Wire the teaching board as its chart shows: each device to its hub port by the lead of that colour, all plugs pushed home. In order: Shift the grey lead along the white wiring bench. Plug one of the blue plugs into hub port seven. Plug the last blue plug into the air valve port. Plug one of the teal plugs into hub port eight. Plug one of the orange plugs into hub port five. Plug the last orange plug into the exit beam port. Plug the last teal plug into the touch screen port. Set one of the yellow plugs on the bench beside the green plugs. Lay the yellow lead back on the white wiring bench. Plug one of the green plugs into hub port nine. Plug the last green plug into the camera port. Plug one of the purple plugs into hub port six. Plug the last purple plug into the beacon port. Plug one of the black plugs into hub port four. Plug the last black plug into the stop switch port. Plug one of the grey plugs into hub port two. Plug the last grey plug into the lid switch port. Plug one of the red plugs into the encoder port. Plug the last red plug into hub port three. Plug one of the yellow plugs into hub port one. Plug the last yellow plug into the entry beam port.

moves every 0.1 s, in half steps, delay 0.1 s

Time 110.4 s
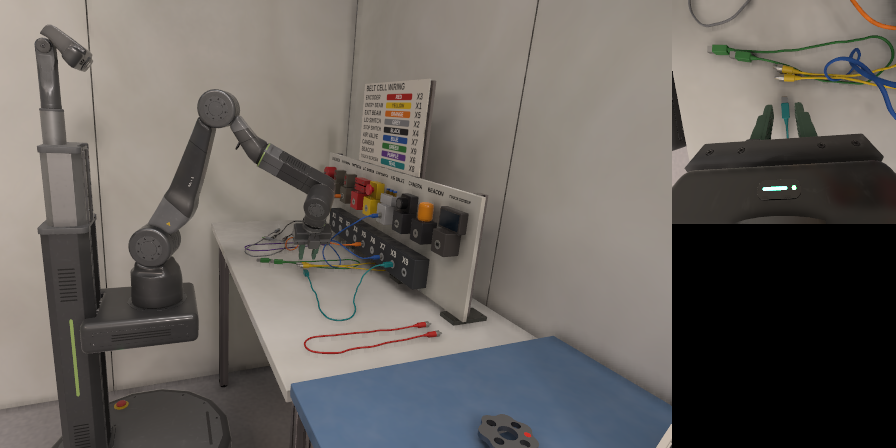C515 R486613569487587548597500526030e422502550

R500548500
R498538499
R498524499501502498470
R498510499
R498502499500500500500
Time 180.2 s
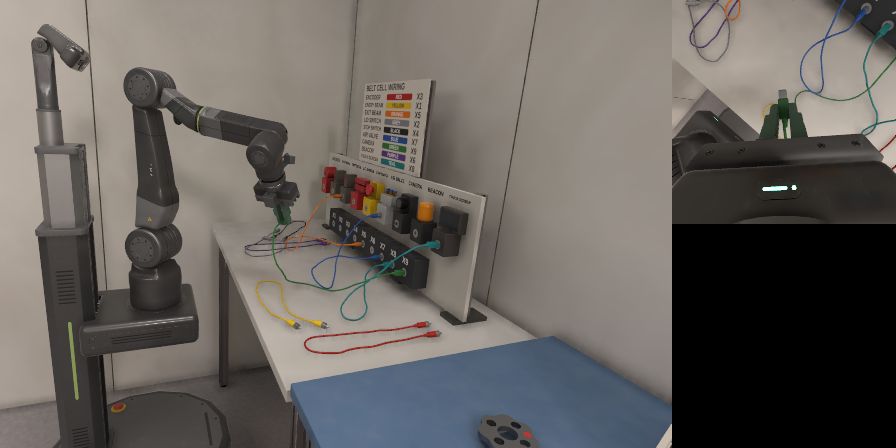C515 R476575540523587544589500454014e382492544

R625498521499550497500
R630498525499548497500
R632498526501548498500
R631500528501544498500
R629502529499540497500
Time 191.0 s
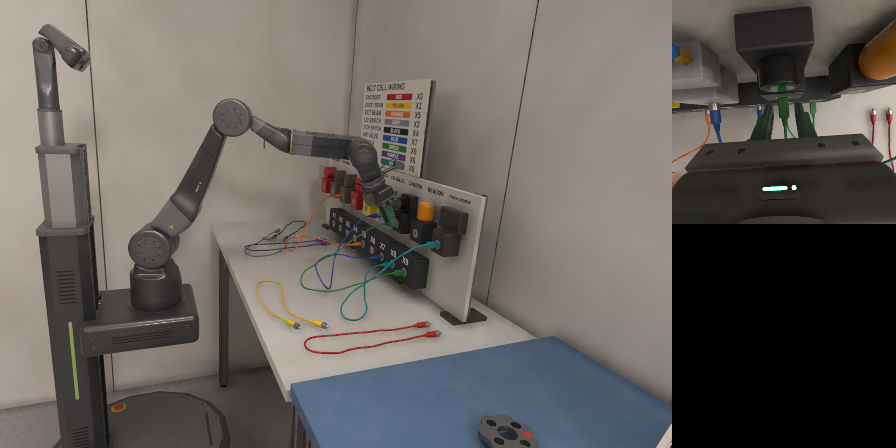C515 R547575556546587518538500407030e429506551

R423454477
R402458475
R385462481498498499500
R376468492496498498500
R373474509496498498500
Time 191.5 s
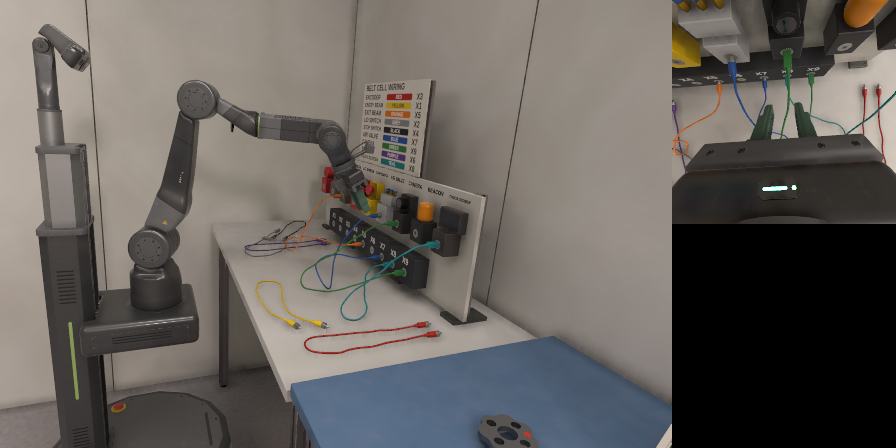C515 R520565551547586518538498408030e402495548

R375478526496498498500
R381482547496500500500
R390486567494500500500
R406492587494498500500
R420498601496498498500
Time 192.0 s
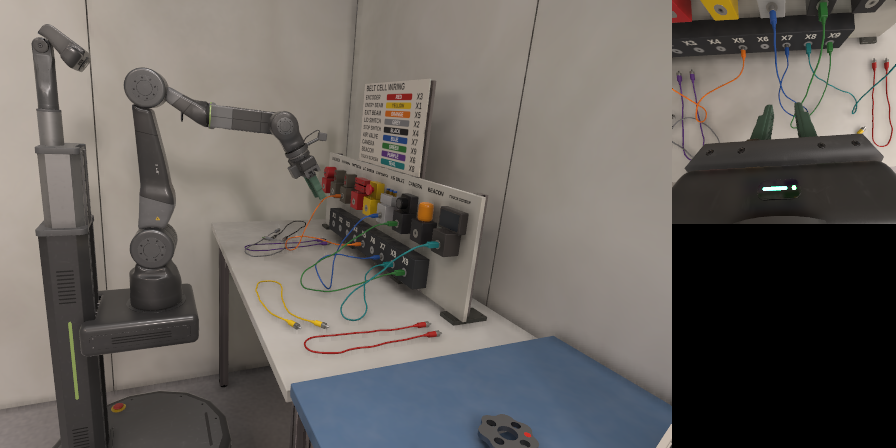C515 R492560563549586514539494408030e375492545

R439506611496498498500
R455512620496498498500
R470518626496498498500
R482524629494498498500
R496528630494498498500
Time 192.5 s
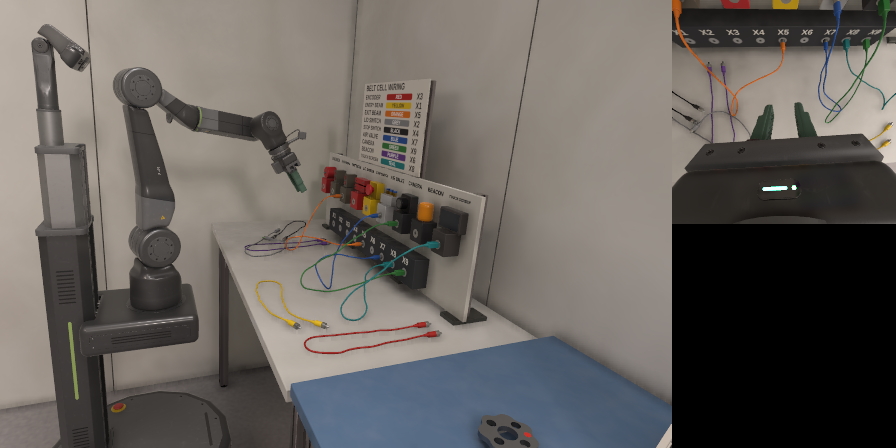C515 R478564598551586510539487409030e374492543

R505530630496496498500
R512534628496496498500
R518538626496498498500
R523544624496498498500
R526548621496498498500
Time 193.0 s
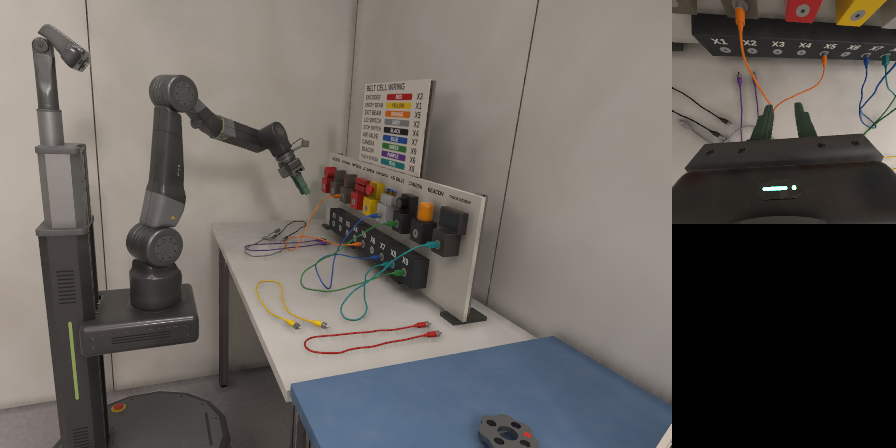C515 R480572629552585507541482410030e387494560

R530554616497498497500
R532562611497498497500
R534574602497498497500
R535584590
R532592565498498499500
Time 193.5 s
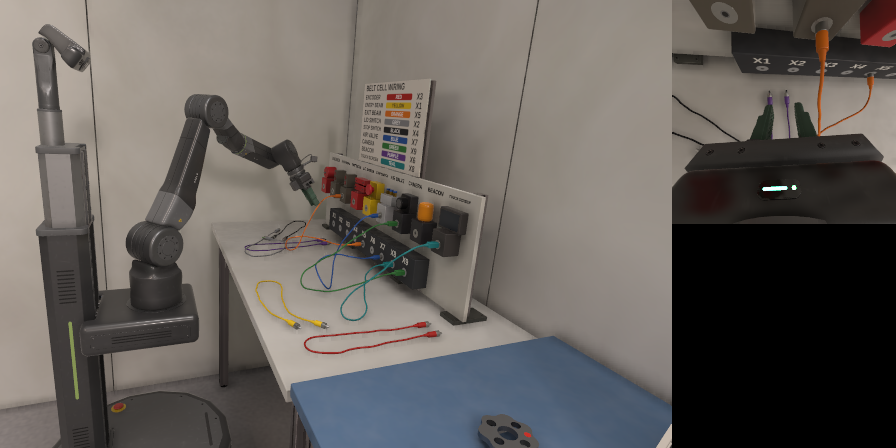C515 R489590659554584504541478412030e402504588

R526594543498498499500
R518580520
R510562502501498498500
R504532495
R502508496500500500500
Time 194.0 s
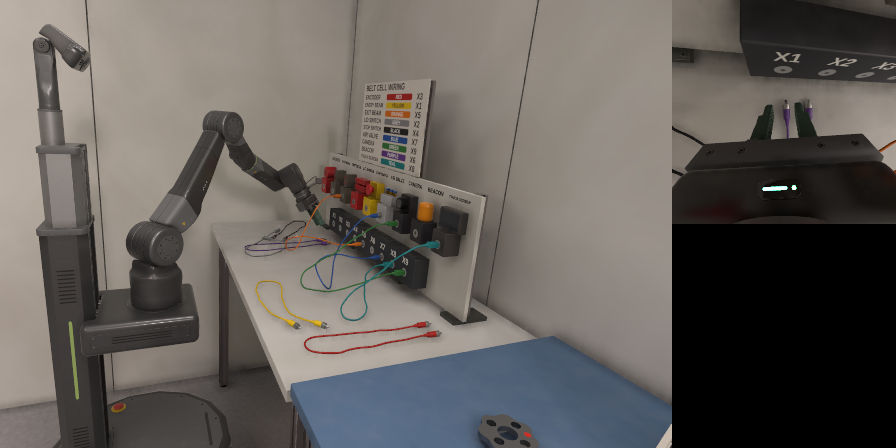C515 R494611667554584503542476412030e411516603

hold
hold
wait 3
R502498496
hold
hold
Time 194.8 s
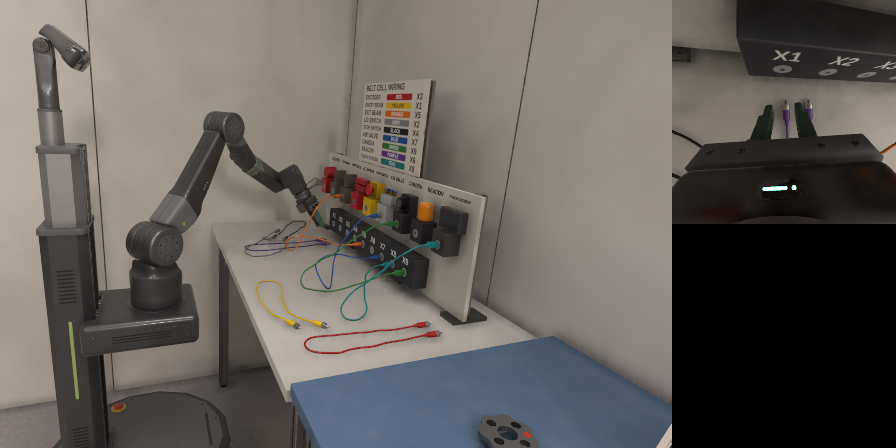C515 R495611666554584503542476412030e411517604

hold
R499518491502500494500
R501540483504500491500
R499548480504500491500
R501544483503500493500
R500534489
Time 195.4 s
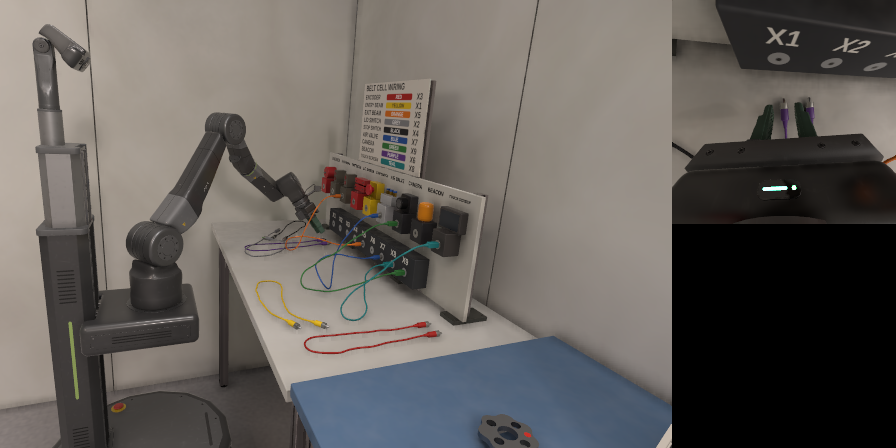C515 R495618664558581504540475412030e413518605

R500524494500500500470
R500510496
hold
hold
hold
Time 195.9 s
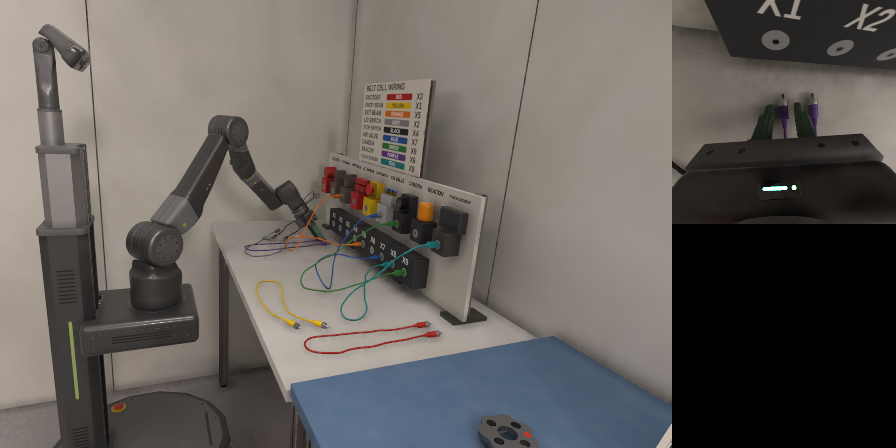C515 R495624662559580504540475412013e414520606

R499498497
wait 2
R491470501
R479438504502498501500
R462410504504496502500
R449394498505496504500
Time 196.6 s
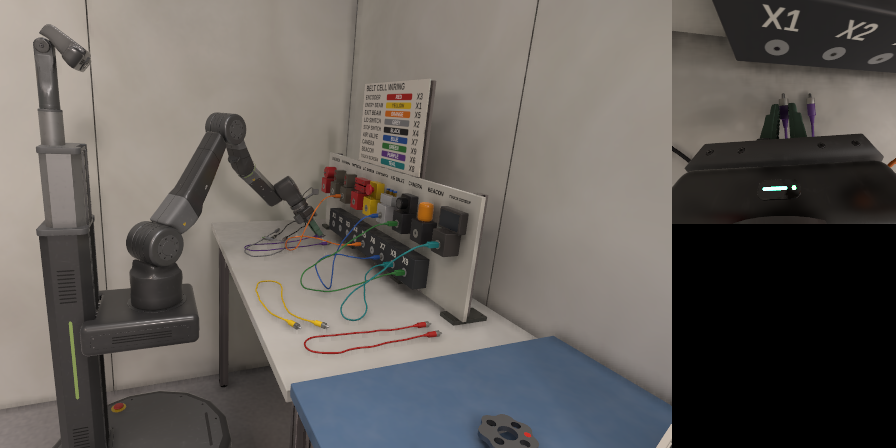C515 R493618663559580505541476412012e411516603

R440382495508494507500
R434376492511490509500
R433374490513488512500
R434372488512486513500
R437370491510484513500
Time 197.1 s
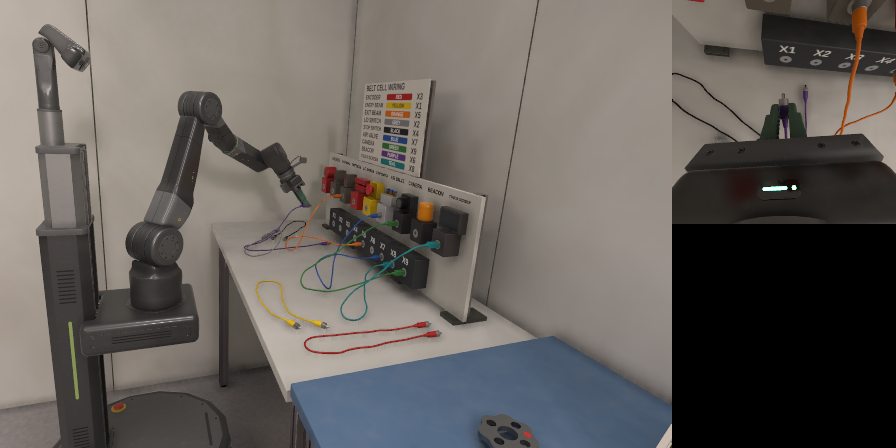C515 R475583662552584519550488414012e393499580

R439368490511484511500
R443368492512484507500
R447366493515482500500
R452364496517482490500
R458362498518482483500
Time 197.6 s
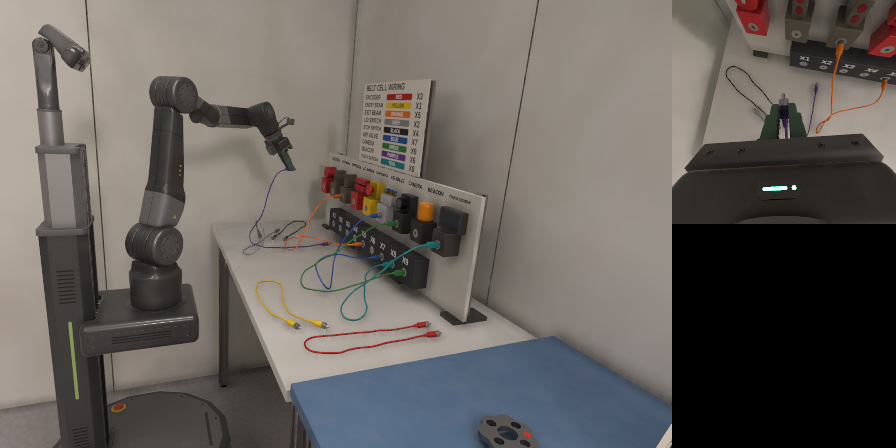C515 R460550660543583535563500422012e384494564

R461362499519482480500
R465362501519482480500
R469362502521484480500
R471362501522484483500
R471360501522484483500
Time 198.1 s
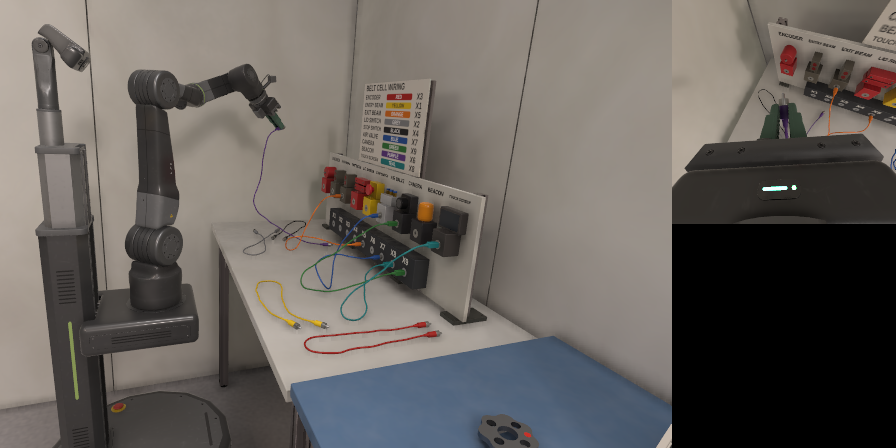C515 R449508661549565558576501435012e377492548

R472360499523486481500
R472362499522488483500
R470360499524488484500
R470362499524490484500
R472366495521494487500
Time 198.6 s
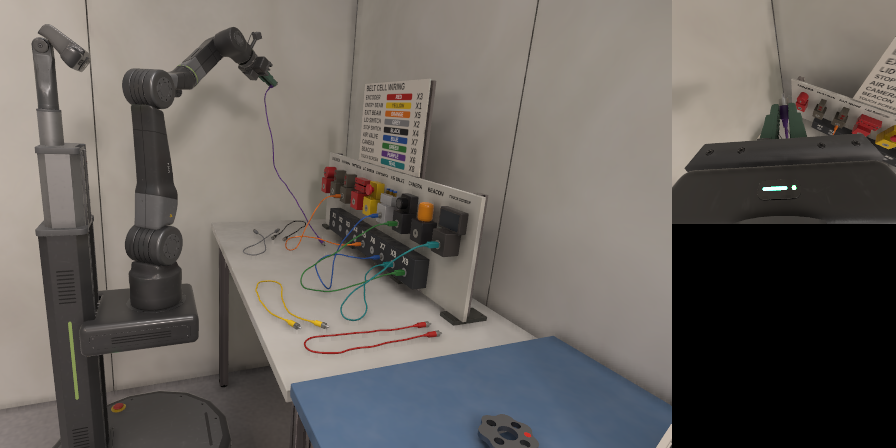C515 R441470661550543576583500445012e376492547

R480388490514498493500
R490416477506500496500
R510456439
R529492404
R538514375
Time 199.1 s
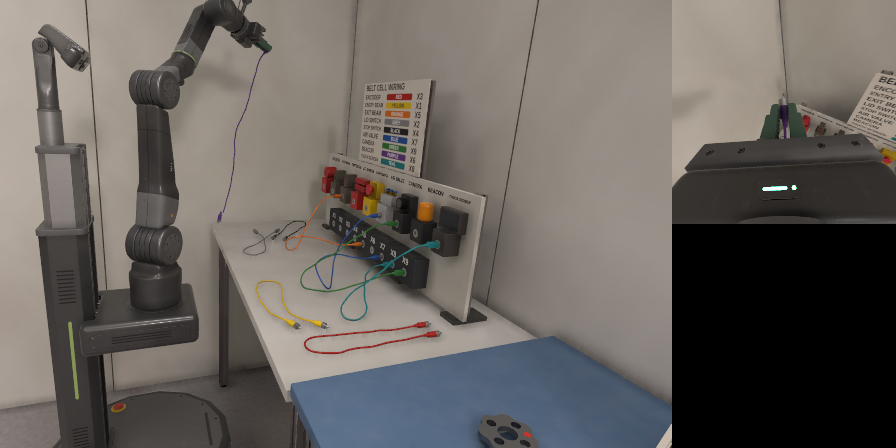C515 R438448654551534579584500446012e377492550

R543526369
R543534373
R541538379
R539542389497500503500
R537544399493502506500
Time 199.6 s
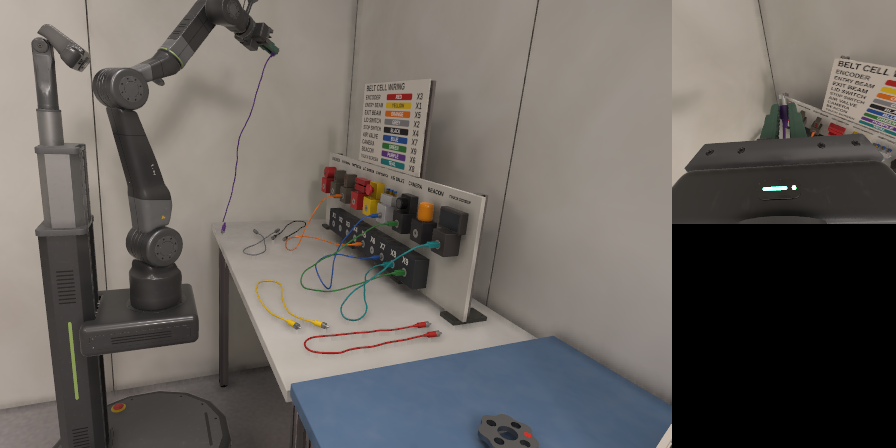C515 R450456617550533580585501447012e359494529

R538552403489502506500
R539564404486500507500
R541576405486502507500
R545592411485504511500
R549604418482506512500
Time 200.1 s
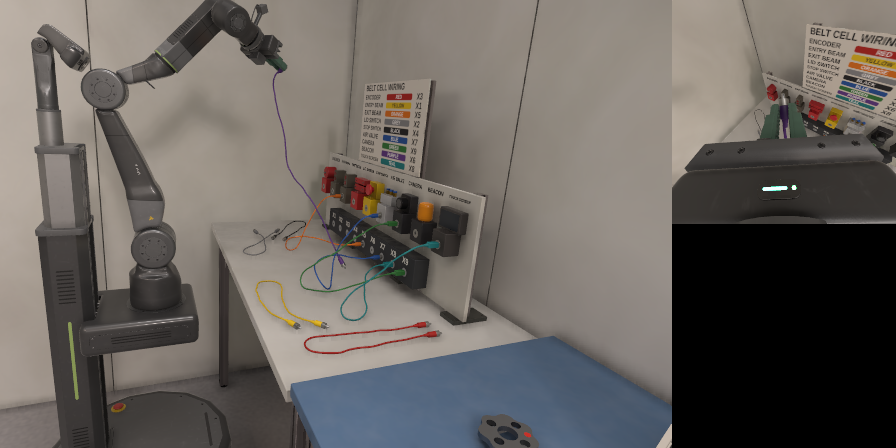C515 R460473590548544576584500446012e352495540

R551616434481510514500
R551624450479514515500
R551628465479516515500
R552632478479518515500
R551634491480520518500
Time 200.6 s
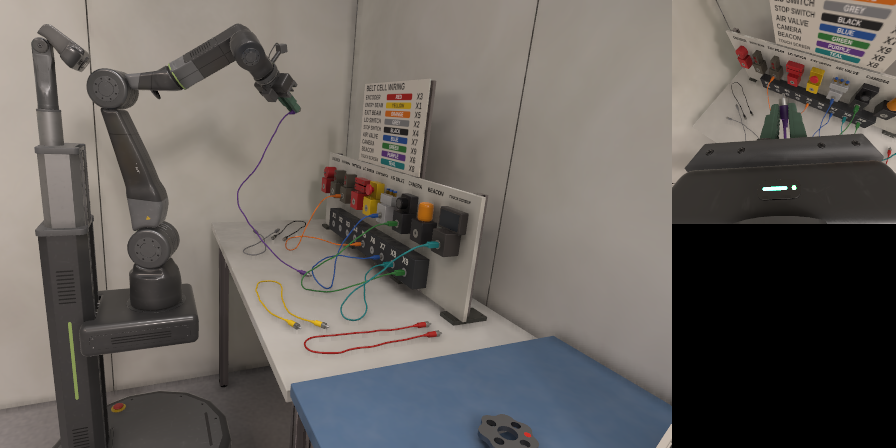C515 R474506575549562561578501437012e356494542

R553632498480520518500
R553632502482520517500
R552632506482522517500
R553632509484522517500
R553632509487522516500
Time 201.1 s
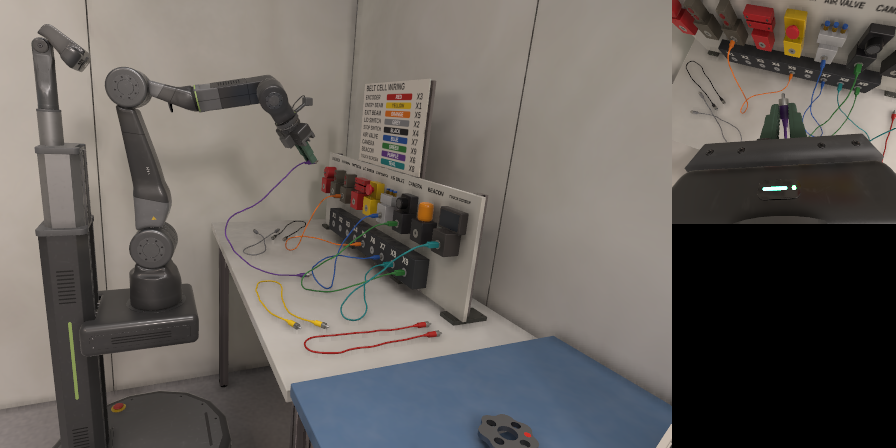C515 R489543575547579540564501423012e371492543

R555630509492522510500
R557628513497520503500
R561626514500520500500
R567622517501518498500
R572618521502516496500
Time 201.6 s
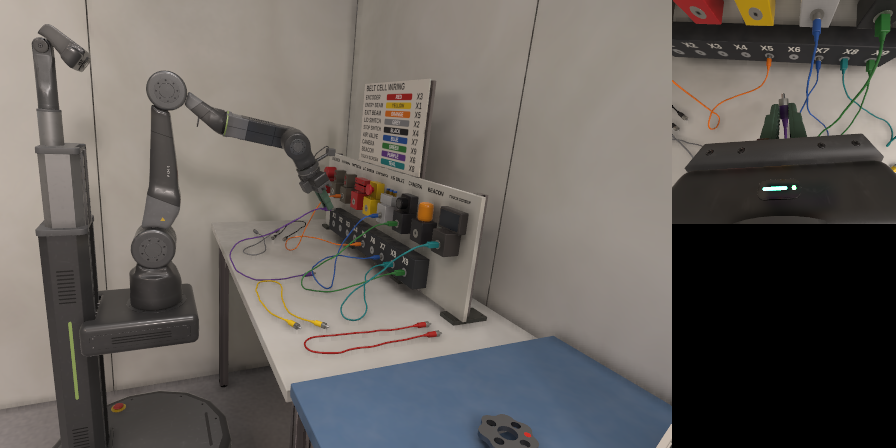C515 R505579578547584527548501412012e395494552

R577610523502516496500
R578596526502512496500
R571578527501508498500
R557554524
R543534517501502498500
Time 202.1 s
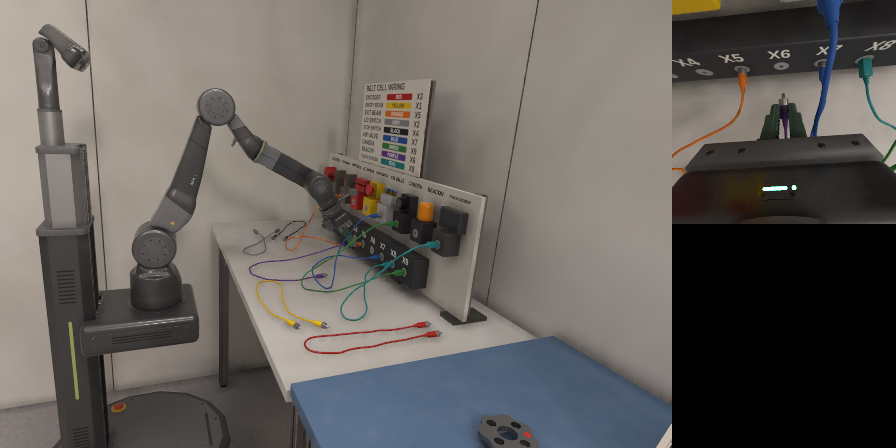C515 R525606585551583522538501408012e422504562

R522514509
R506502502
hold
hold
hold
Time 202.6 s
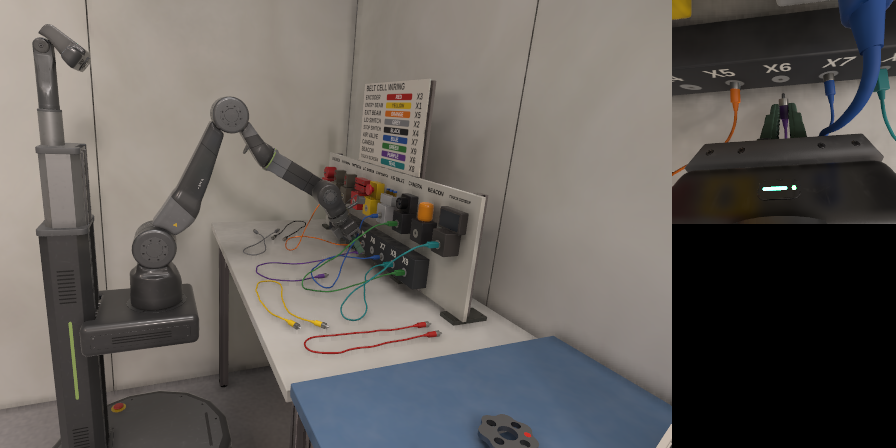C515 R529609586552583522538501407012e425505563

hold
R499498502
hold
R497500501
hold
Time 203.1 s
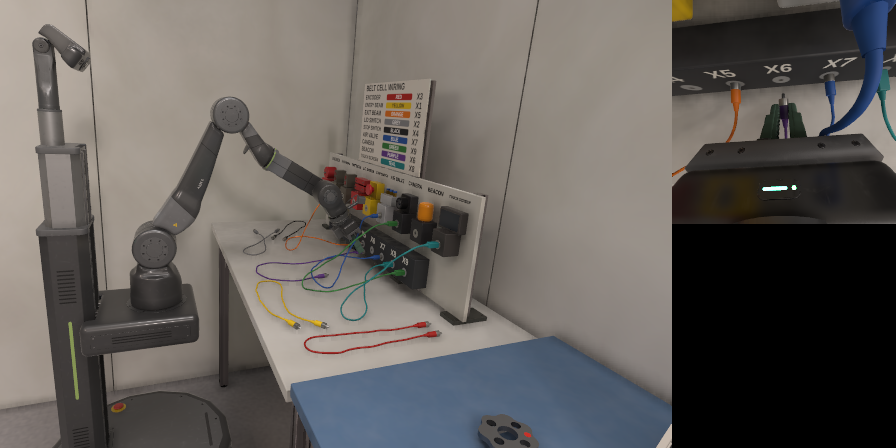C515 R530609587552583522538501407012e425506563

hold
hold
R508494506498500499500
R520492510
R521494511
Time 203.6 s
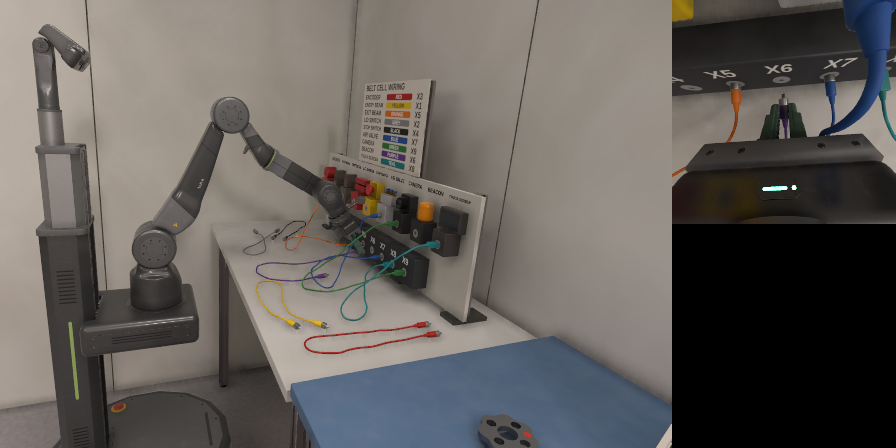C515 R530609587552583521538500407012e425506564

R519496508
R515496506
R513498505
R517498507
R520498508
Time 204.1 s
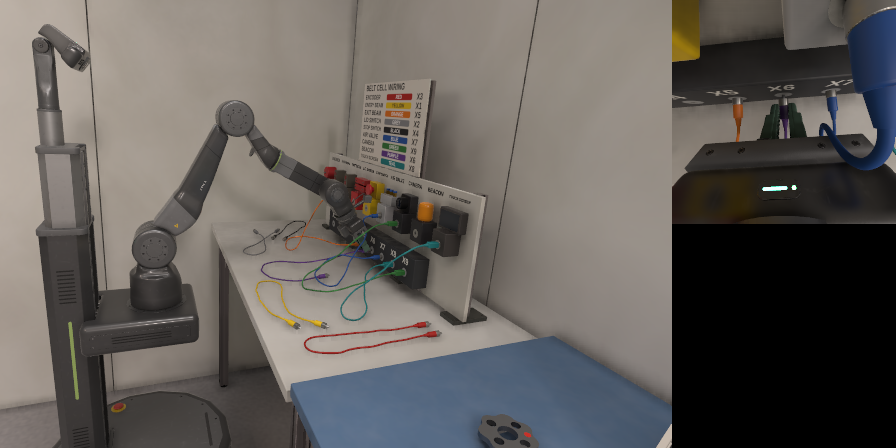C515 R535608589551583521537500407012e429508565

R519498508
R511498505
R502498501
R496498498
hold
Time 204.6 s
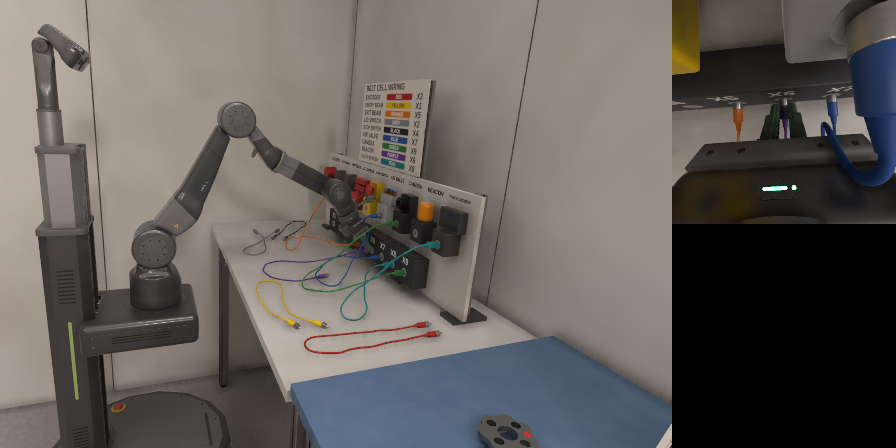C515 R536608590551583521537500407012e430509566

R496498500
R496498500
hold
R496498500500500500518
hold
hold
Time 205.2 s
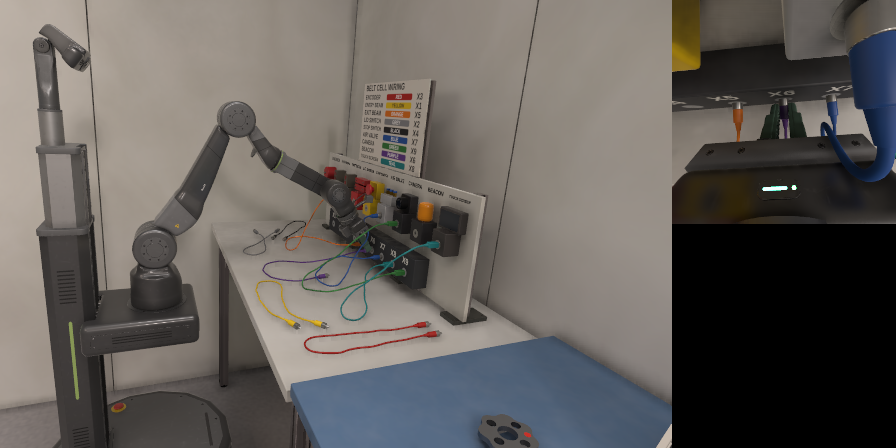C515 R536608590552583521537500407012e429508565

hold
hold
R498498499
hold
hold
R480476492
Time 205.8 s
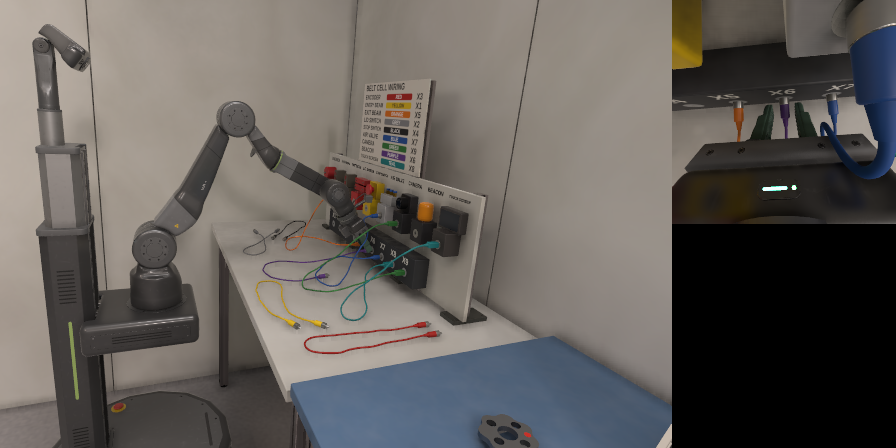C515 R536608590552583521537500407030e429508565

R455454484500498500500
R423444477500484500500
R400450474499468502500
R387464482498452504500
R382480493497436503500
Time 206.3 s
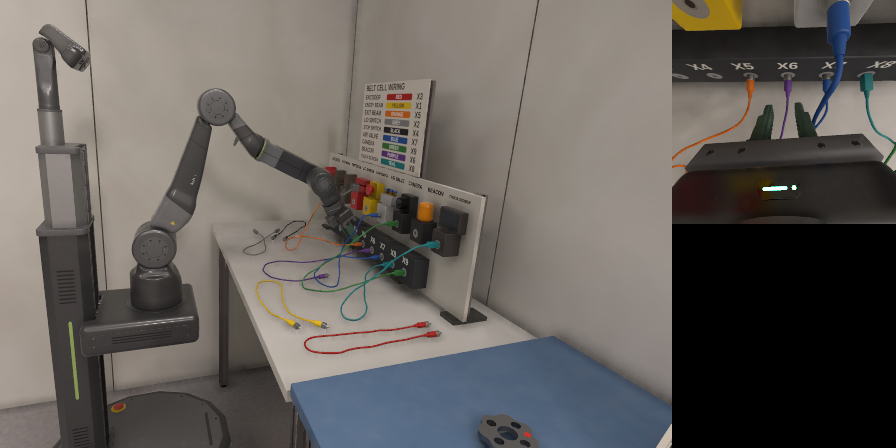C515 R521598585549583527548500412030e414500558

R383490500497428503500
R386494505498424504500
R386494509498422504500
R388492510497422503500
R388490510495422502500
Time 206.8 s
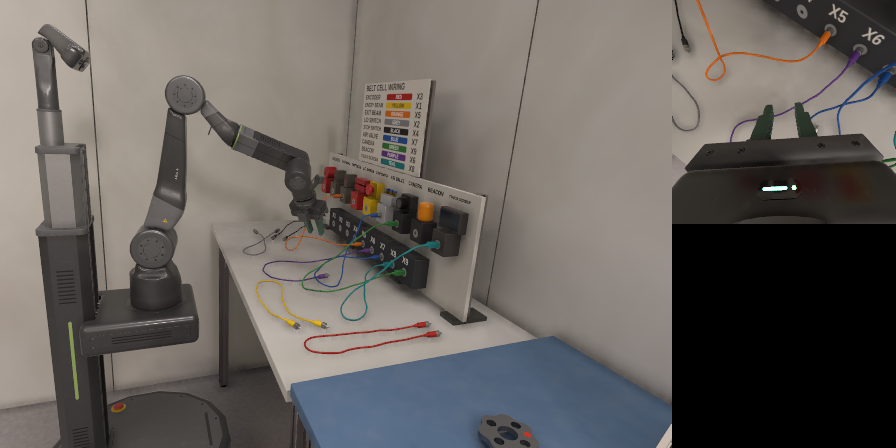C515 R486594585518585550594499467030e396494550

R386490509497424503500
R386494509497432503500
R392502510497442503500
R417518507497456501500
R446530504497470501500
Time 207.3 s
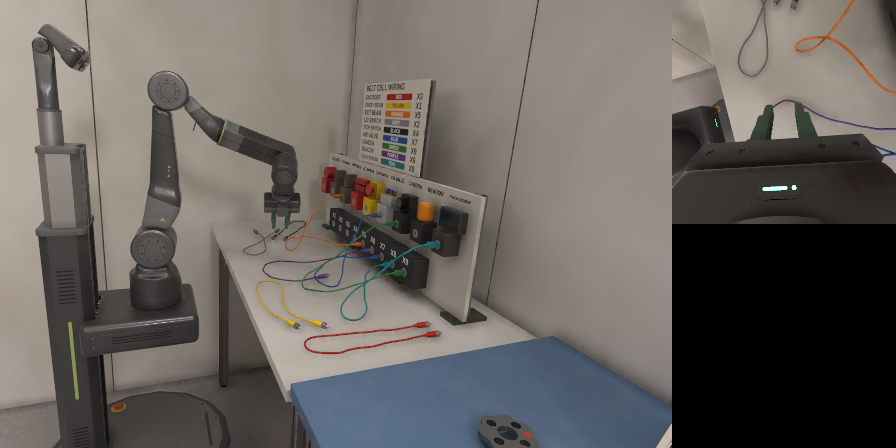C515 R459593588488586549597499524030e387493548

R473522502499484502500
hold
hold
hold
R523502486500516500500
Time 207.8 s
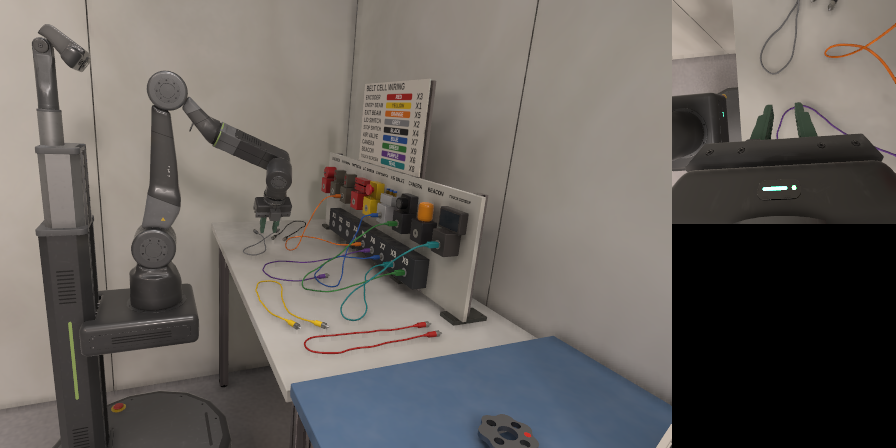C515 R452597588481586546593500538030e387493549

R547504470500532500500
R563504457500550500500
R571504453500568500500
R574502452498578499500
R574500452498582499500
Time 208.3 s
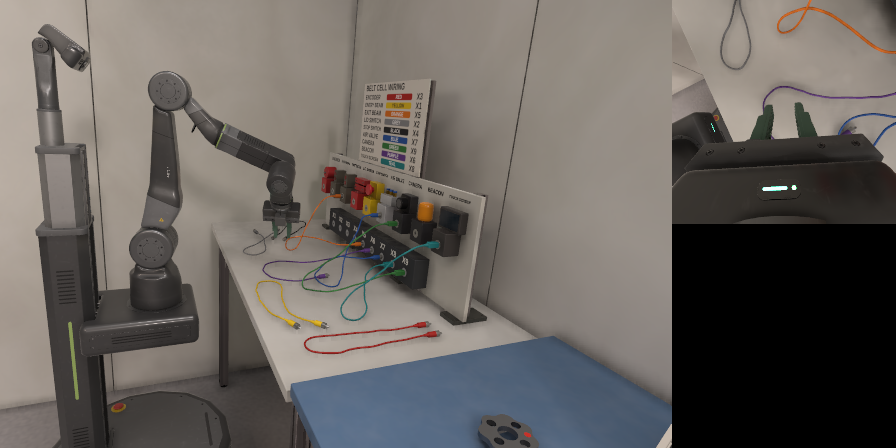C515 R467598578502586550600501494030e390493548

R574500452501584498500
R574502452499584497500
R574506452498578499500
R570510455500570500500
R557520465501554498500
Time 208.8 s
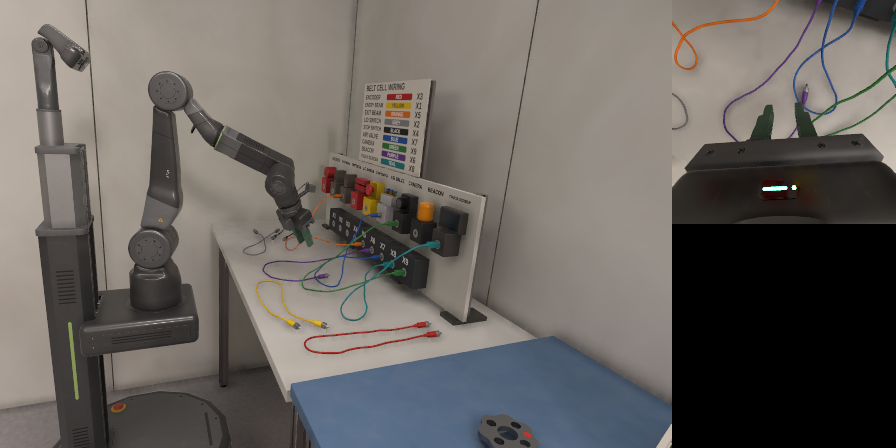C515 R489600564538587532563501423030e392493548

R538526477499536497500
R520518489499518497500
R505506498
hold
hold
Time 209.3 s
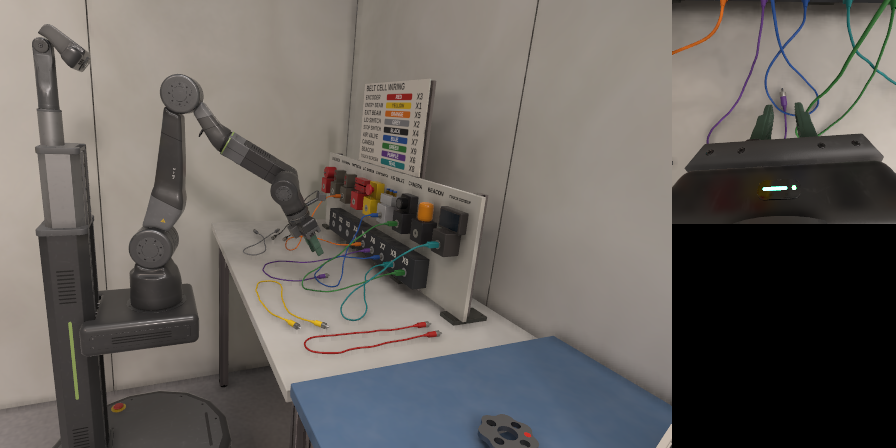C515 R495604561543586525550500413030e397494549

R483516493499498502491
R472536484499496502500
R467554480498494499500
R468564483498494499500
R475562488
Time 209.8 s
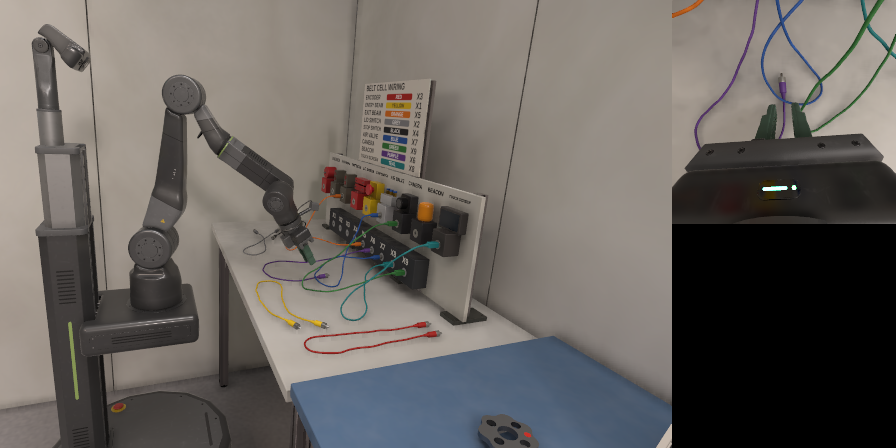C515 R488615557542587526553500415021e401495548

R483554493500498500500
R491542496
R498528499
R512514507
R524502516
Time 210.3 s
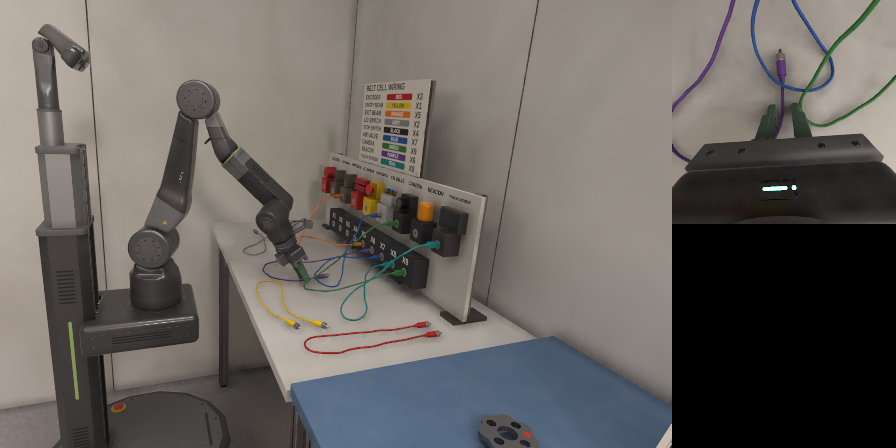C515 R487625556542587526554500416021e408497548

R528498520
R530498521
R528500520
R529498518
R529498518
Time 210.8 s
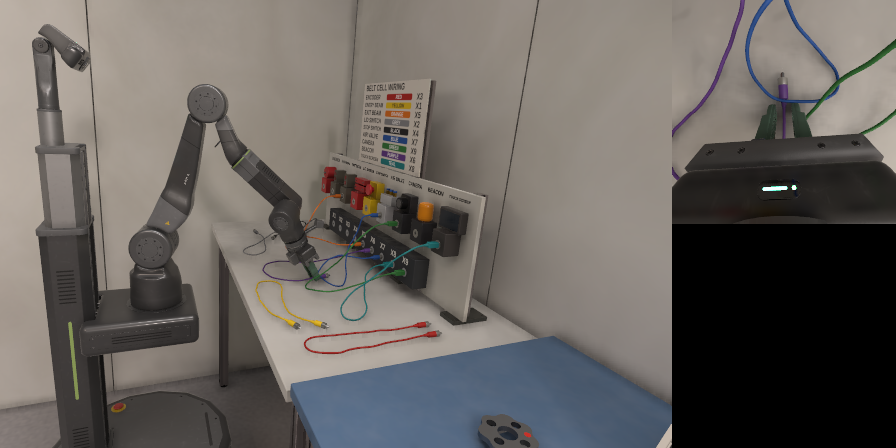C515 R496625562542587526554500416021e415499551

R527500518500500500479
R517498511
R505498504
hold
hold
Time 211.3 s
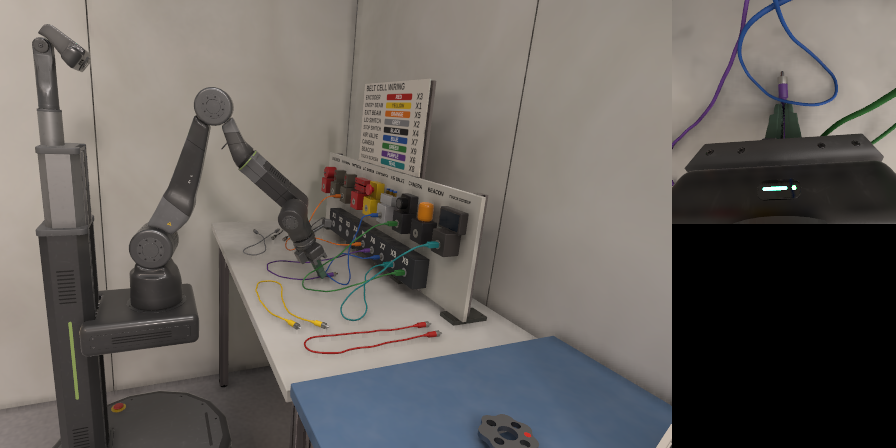C515 R500625564542587526554500416003e417500553

hold
hold
R484492496494500510500
R468482489486500523500
R454474485481500531500
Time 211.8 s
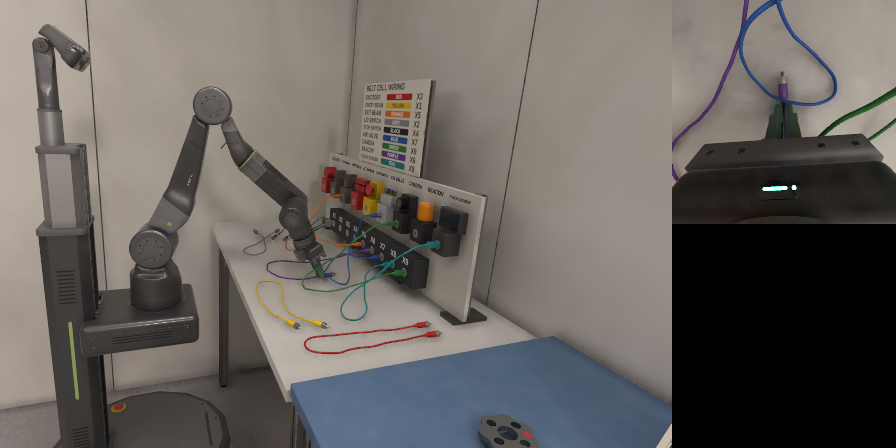C515 R498624564537590524554500416003e416500553

R446472484477500534500
R441474485477502534500
R439476486481504531500
R437482491486506524500
R434486499489512517500
